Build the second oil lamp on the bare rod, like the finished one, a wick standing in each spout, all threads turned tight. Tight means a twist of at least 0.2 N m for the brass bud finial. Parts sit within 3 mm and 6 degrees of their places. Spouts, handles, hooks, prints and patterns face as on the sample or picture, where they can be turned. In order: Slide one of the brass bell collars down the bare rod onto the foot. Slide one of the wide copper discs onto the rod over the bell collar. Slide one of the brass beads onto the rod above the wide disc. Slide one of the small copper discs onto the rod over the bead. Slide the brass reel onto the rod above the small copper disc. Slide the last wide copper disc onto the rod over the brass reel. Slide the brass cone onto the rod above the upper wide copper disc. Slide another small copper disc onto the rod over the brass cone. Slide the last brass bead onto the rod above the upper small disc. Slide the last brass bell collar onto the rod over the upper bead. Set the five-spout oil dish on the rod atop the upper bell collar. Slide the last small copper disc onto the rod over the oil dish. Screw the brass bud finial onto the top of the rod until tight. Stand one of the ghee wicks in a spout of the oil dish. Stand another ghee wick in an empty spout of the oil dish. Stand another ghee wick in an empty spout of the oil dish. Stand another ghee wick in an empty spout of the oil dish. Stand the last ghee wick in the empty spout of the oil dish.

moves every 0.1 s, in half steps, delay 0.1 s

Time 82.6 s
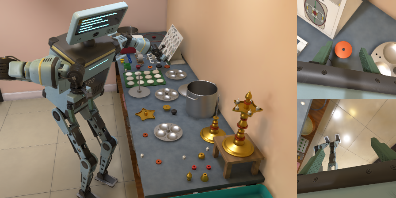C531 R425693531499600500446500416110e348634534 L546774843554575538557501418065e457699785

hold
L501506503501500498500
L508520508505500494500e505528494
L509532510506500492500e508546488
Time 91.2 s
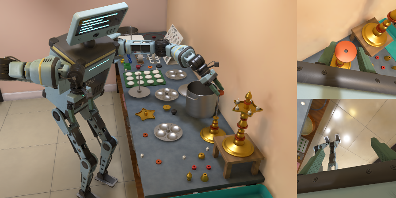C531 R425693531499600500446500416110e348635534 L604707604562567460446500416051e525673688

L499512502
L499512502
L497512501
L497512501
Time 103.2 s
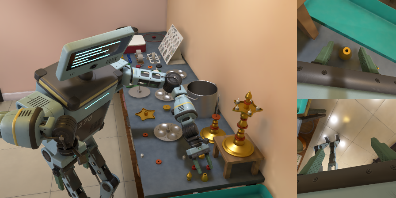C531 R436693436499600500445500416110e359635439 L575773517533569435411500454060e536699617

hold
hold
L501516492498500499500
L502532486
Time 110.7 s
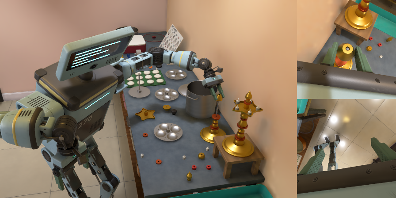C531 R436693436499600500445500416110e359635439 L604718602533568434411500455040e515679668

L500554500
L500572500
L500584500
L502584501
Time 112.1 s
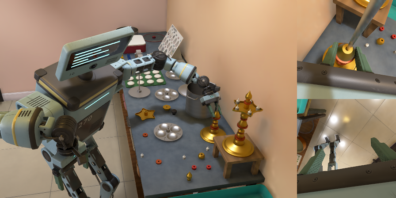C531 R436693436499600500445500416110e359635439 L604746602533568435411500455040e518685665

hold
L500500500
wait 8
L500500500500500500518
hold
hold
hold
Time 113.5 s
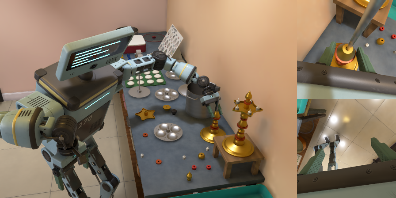C531 R436693436499600500445500416110e359635439 L604746602533568435411500455058e518685665

L497494507
L490480522
L477466536500500500493
L462454540
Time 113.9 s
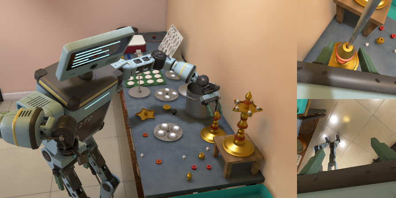C531 R436693436499600500445500416110e359635439 L603743605533568435411501455058e514683669

L446454524500504500500
L426468494500508500500
L414484466499510502500
L407494452499512502500
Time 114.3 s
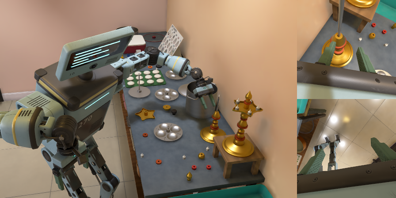C531 R436693436499600500445500416110e359635439 L589734608531568434409501458051e503681678

L406504445500514500500
L410514441500516500500
L414524438499518502500
L418534433499520502500
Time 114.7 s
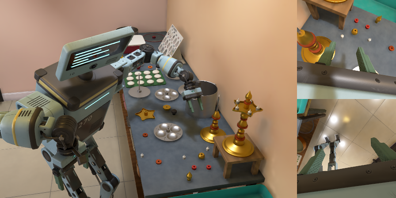C531 R436693436499600500445500416110e359635439 L569736595524568431405501468051e498680681

L423540433500520500500
L425544432500520500500
L427548433500520500500
L429552433500520500500
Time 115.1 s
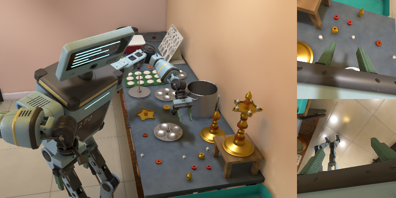C531 R436693436499600500445500416110e359635439 L554744582515568428402501481051e501681679

L432554432500522500500
L432552432499522502500
L432552432500520500500e548524456
L431552434500520500500e551522448
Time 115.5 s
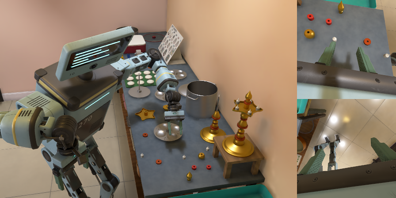C531 R436693436499600500445500416110e359635439 L536757566501568427400500499051e513687670

L433550433500520500500e550530441
L434552438500520500500e544538441
L441544445500518500500e535536446
L457534459500512500500e524528460
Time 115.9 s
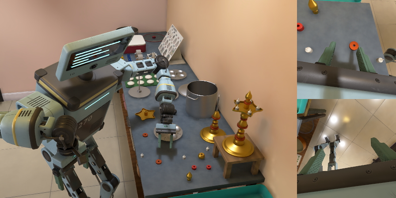C531 R436693436499600500445500416110e359635439 L521769552490568428401501514051e523694657

L474520475500506500500
L489508491
L498502499500502500500
hold
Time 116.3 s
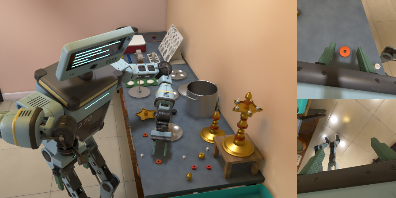C531 R436693436499600500445500416110e359635439 L517772547487568428402500518051e524697654

hold
hold
L499516493
L496532485
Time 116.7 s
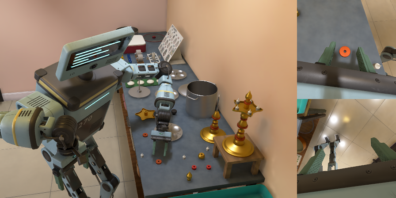C531 R436693436499600500445500416110e359635439 L517772547487568428402501519051e525697653

L495540487
L499540493
L499532497
L500520500
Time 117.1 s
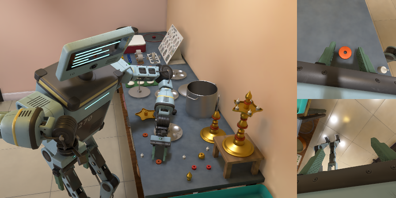C531 R436693436499600500445500416110e359635439 L516780544487568428402500519051e525702649

L502510501
L500504500
hold
L500504500502500501460
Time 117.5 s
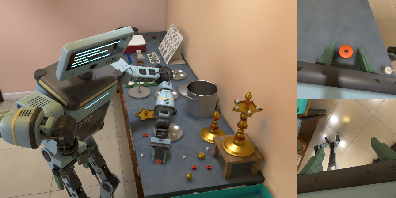C531 R436693436499600500445500416110e359635439 L516783544487568428402500519051e526703649

L500504500501500498460
L507504499501500498460
L510504498501498498469
L505500498
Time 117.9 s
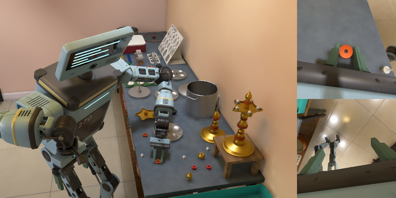C531 R435693436500600500445500416110e359635439 L515783545486568428402500519030e526703649

L502482501
L504456502
L513430515500498500500e497452527
L525416527500496500500
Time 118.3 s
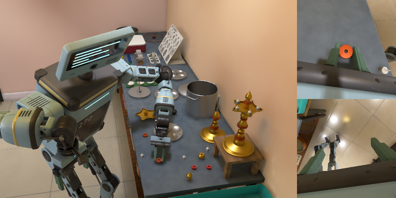C531 R436693436499600500445500416110e359635439 L516778545487568428402501518030e525702651

L537416540500492500500
L545424551499490502500
L550426555499490502500
L550426555500490500500
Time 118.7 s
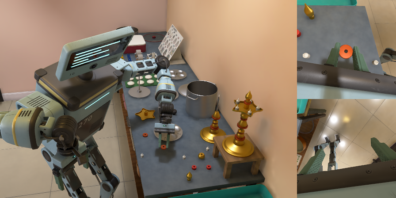C531 R436693436499600500445500416110e359635439 L525758555492568427401500512030e517688665

L554428557500490500500
L555432557500490500500
L560434557498490499500
L563438556500490500500
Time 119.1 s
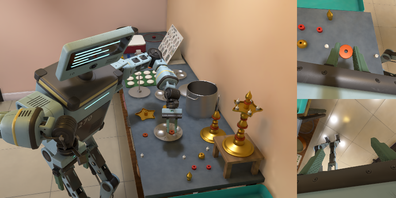C531 R436693436499600500445500416110e359635439 L535744566497568427400501505030e509683674

L567442556500490500500
L571448558500490500500
L575452557500490500500
L578458556500490500500
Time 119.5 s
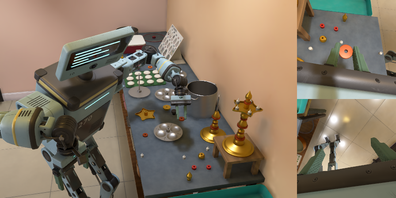C531 R436693436499600500445500416110e359635439 L550731578502568427400501498030e502680679

L582462556500490500500
L585464555500492500500
L584468553500492500500
L584470553500490500500
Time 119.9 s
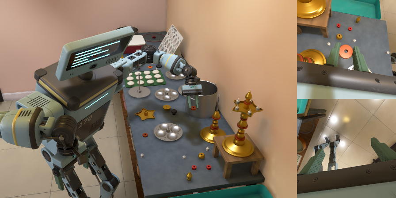C531 R436693436499600500445500416110e359635439 L570722592507568427400500490030e505680677

L585470555500490500500
L585470555501492498500
L584472553503492499500
L577474548502492501500e539492467
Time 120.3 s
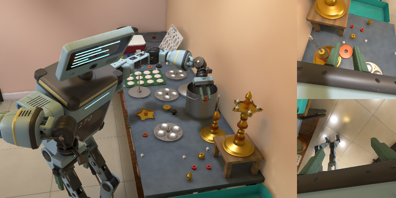C531 R436693436499600500445500416110e359635439 L589715605512568428401500484030e512680671

L560478538500492500500
L541482527
L520494513
hold
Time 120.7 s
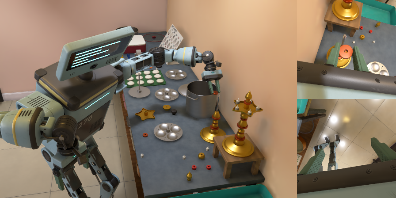C531 R436693436499600500445500416110e359635439 L601711612515568428402500480030e517679666

L500500500501498498500
hold
hold
L503486493497500501500
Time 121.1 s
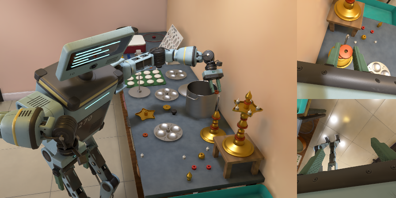C531 R436693436499600500445500416110e359635439 L601711612516568428402501479030e517679666

L506472485496500500500
L509476471494500499500
L508486462495500498500
L508496462496500498500
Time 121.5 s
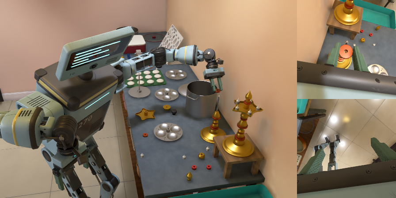C531 R436693436499600500445500416110e359635439 L602706609516566426402500479030e518678665

L507500470
L505504485498500499500
L501508494
L500510500
